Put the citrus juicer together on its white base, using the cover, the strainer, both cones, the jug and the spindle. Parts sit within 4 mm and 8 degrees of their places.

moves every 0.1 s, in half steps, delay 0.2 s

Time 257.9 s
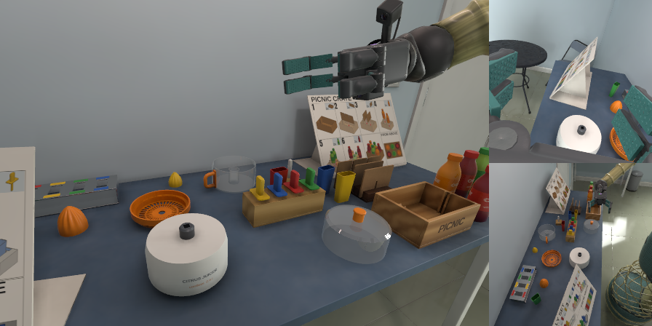C522 R522505341410515458459509591112e664439309

hold
B499500505
B497500517
R498500499 B495500532
R494500498 B493500547
B490499559
R496500498 B489499566
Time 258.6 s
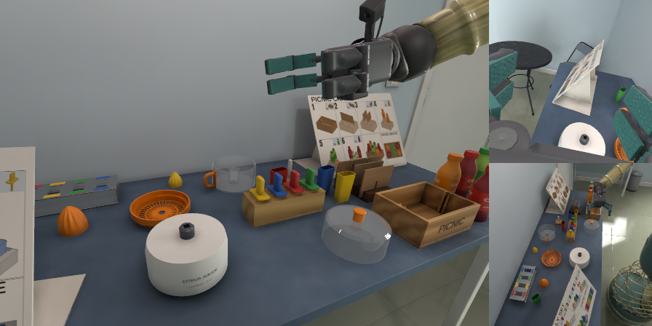C522 R514505337413515452453509588112e659439313

B489499568
B489499568
B489499563
B491500554
B493500540
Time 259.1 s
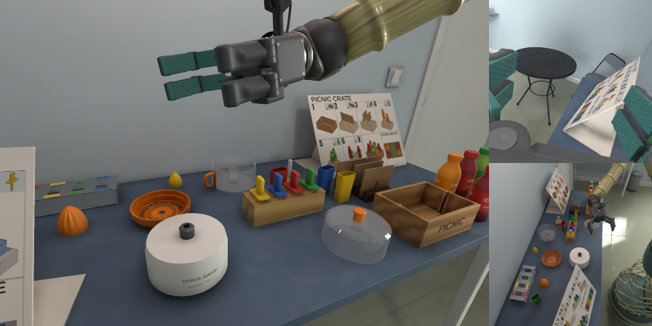C522 R486505318426515434435509575112e631439328

B496500525
hold
R503498503
hold
R500500500
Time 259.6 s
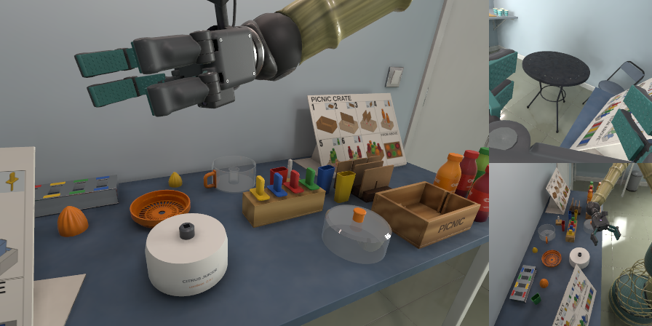C522 R473505305435515425425509566112e615439333

hold
hold
hold
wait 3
R497500503
R493500507501504499500
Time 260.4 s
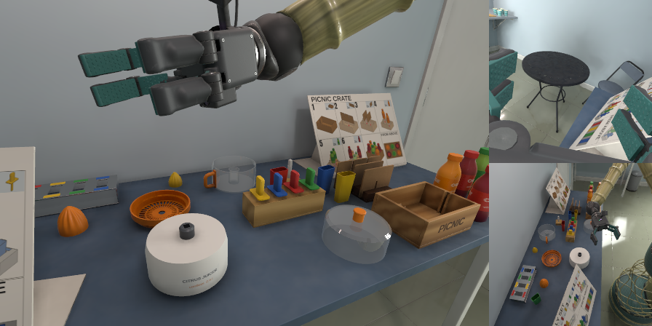C522 R473505305435515425426509566112e615439333

R487502513500508497500
R481504518500512497500e500506506
R474506525500514494500e500510508
R471506534500518494500e499508507
R467506541499522493500e499506507
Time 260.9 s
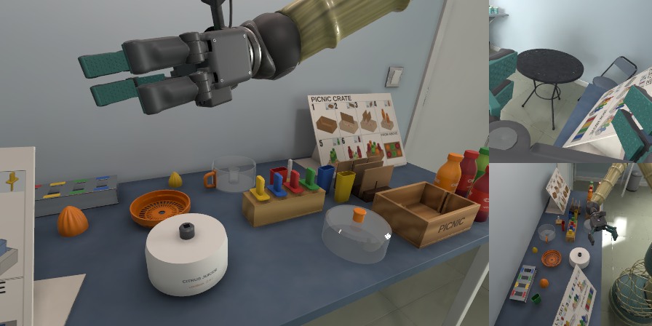C522 R470505308431517430430510571112e615440334

R463506548499526493500e499508507
R460508556499530490500e497510508
R460512565499532490500e497510508
R460510573497536489500e497512508
R460512579497538489500e497514511
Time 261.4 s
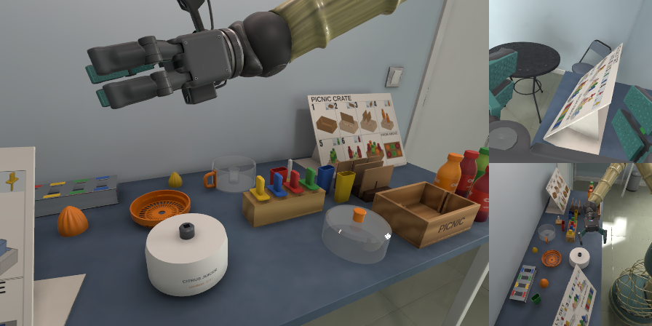C522 R460507321418522447449516585112e614442336

R464512586494542489500e499514513
R468514593493544487500e499514513
R474516599492546486500e499516513
R481518603492548486500e497518514
R488520607492552486500
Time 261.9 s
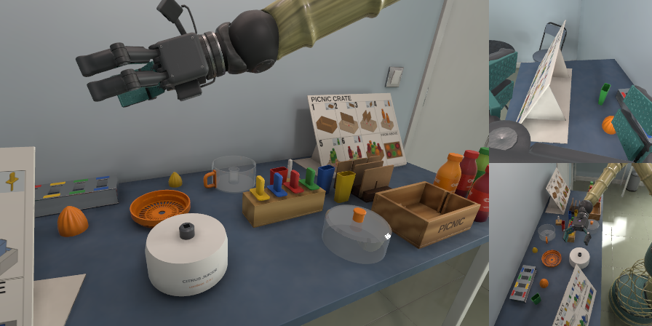C522 R450511344407530477484524596112e612445338

R496522607490554484500
R508524608487554484500
R516524605487554484500
R525526605487554484500
R535528598487554484500e497526517
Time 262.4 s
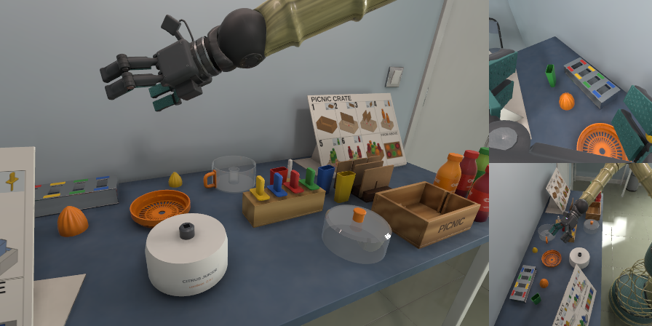C522 R448517373411543517533533589112e610449342

R542528591486554486500e497528520
R550528585486556486500e494524517
R557530578486554483500e491520514
R560530567486552483500e491520511
R565528560485552484500e491518511
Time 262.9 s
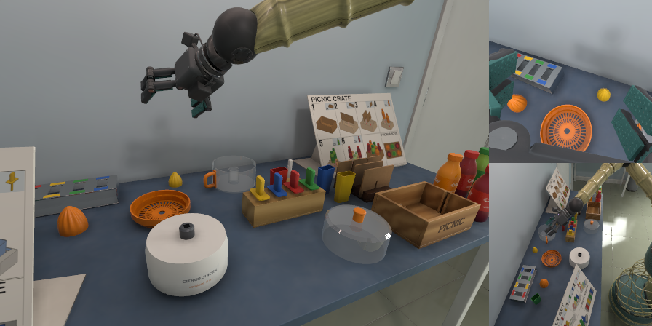C522 R459525398435558549574535557112e609455346

R568528549487550484500e491518511
R569524539487548484500e490516510
R569524530487546484500e490516510
R566520524489544483500e489514508
R564518516489542483500e489514508
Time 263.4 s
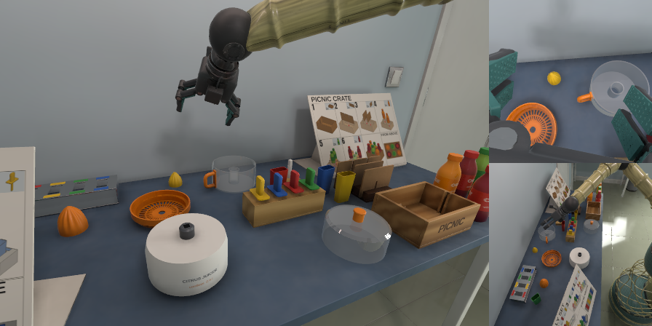C522 R477532412470573562595528513112e608461349

R561514510489538483500e490512507
R558512505490534484500e493512507
R554508500492532486500e493512507
R547506499492528486500e491512506
R541506496493526487500e491510506
